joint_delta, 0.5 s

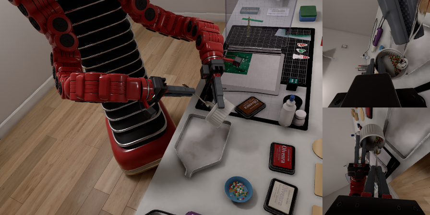R joints -31 12 19 21 -94 27 59, 570 200 130, 4 87 -48, -36 -44 -82, 7. L joints 18 4 22 28 79 -17 -101, 666 252 129, 88 -34 -32, -39 -15 -91, 9. Torso joints 605. Camera 1073 23 646, -68 10 -72, 34 92 -19

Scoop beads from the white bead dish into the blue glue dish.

R443550501442437534469494 L500499498500502502495491
